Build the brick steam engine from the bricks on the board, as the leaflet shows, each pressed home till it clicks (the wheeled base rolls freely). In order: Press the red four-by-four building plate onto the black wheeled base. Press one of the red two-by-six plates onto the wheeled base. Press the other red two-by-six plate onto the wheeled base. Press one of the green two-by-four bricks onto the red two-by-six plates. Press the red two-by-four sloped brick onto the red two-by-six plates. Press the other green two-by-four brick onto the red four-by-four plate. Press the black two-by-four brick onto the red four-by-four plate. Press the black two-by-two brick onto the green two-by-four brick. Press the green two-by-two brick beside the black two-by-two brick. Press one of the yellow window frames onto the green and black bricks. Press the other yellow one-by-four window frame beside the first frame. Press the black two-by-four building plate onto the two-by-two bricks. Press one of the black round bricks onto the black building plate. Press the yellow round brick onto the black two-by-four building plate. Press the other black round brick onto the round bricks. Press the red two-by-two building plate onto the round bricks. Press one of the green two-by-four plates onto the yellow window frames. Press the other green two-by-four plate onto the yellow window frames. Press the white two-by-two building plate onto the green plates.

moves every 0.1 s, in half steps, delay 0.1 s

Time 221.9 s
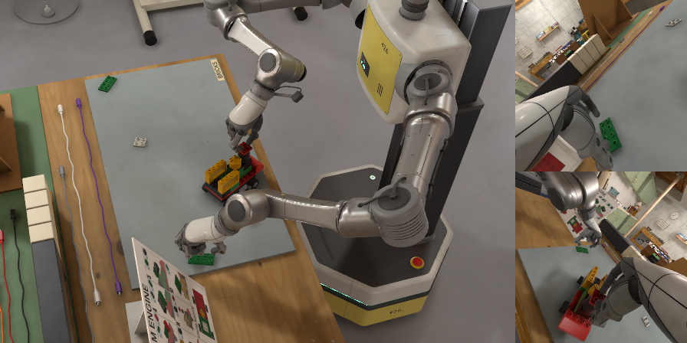C549 R506847570497600498429496429005t517537622i518568623m507549568r488547560e489808670 L480871502500600500600500497030t514482623i516417624m507453580r489457571e586791475

hold
L501508502
L503518501
L503522501
L501518502
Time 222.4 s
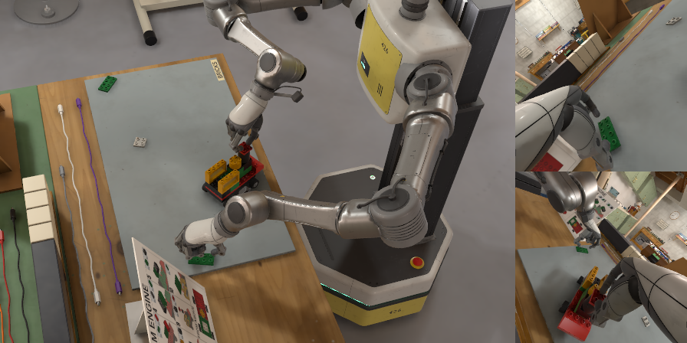C549 R506847570497600498429496429005t517537622i518568623m507549568r488547560e489809670 L480873502500600500600500497030t514482623i516417624m507453580r489457571e586793476

L502512503
L502506503
L501504502
L501506502
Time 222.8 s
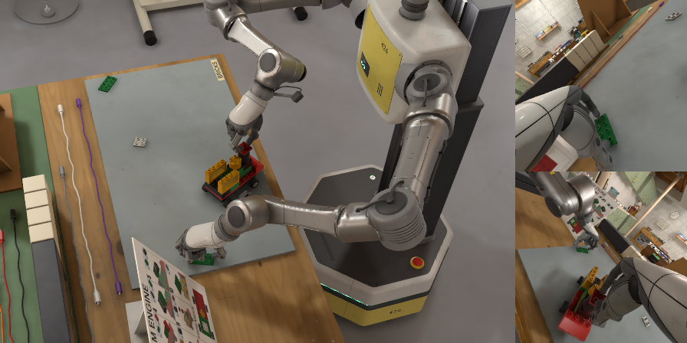C549 R506847570497600498429496429005t517537622i518568623m507549568r488547560e489809670 L481876502500600500600500497030t514482623i516417624m507453580r489457571e585795476

hold
hold
hold
L501502502
hold
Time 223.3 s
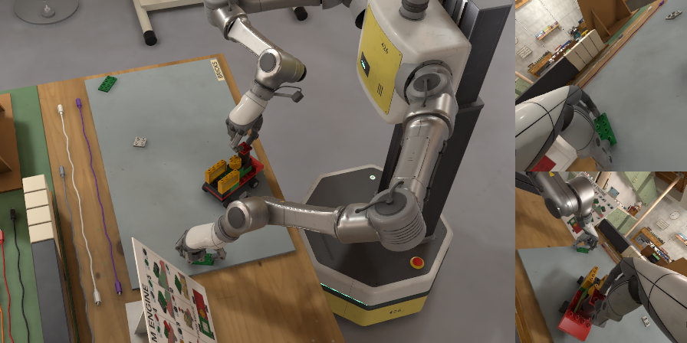C549 R506847570497600498429496429005t517537622i518568623m507549568r488547560e489809670 L480877502500600500600500497031t514482623i516417623m507453580r489457571e585796476

hold
R501500502 Lt500498499i500501500
Lt501495499i501505500
Lt500499500
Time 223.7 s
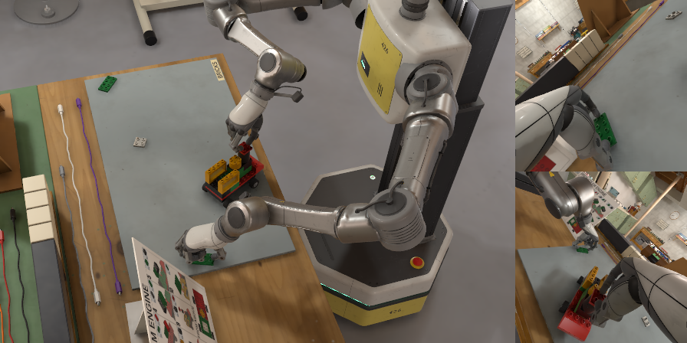C549 R506847570497600498429496429005t517537622i518568623m507549568r488547560e489809670 L480877502500600500600500497030t514481622i516418623m507453580r489457571e585796476

hold
L502502503t500498500i500502500
Lt500495499i500504499m500500498r500500498
Lt501491499i501507498m500500496r500500497
Lt501491499r500500497
Lt501491498m500500497r500500497
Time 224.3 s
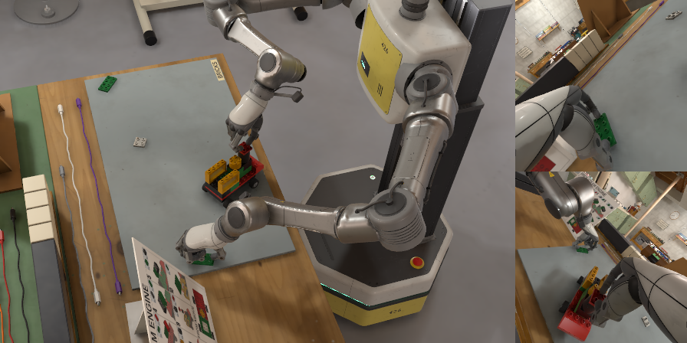C549 R506847570497600498429496429005t517537622i518568623m507549568r488547560e489809670 L480877502500600500600500497028t514481622i517420623m507453577r489457569e585796476

Lt501491498i501508498m500500497r500500497
Lt501491498m500500497r500500497
Lt501491499m500500497r500499497
Lt501491499m500500497r500499497
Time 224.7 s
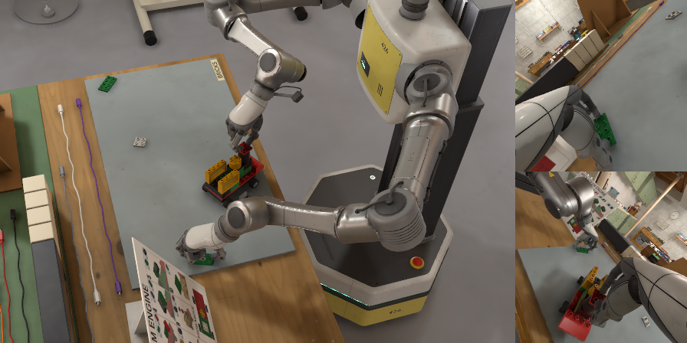C549 R506847570497600498429496429005t517537622i518568623m507549568r488547560e489809670 L480877502500600500600500497028t515481622i517420623m507453573r489456565e585796476

Rt500505498i501495498 L501498502
R501498502t500502499i500498499 L501482502t501491498m500500497r500499498
R501496502t500499500i500501500 L501458502500502500500
R502492503 L503428505498508501500
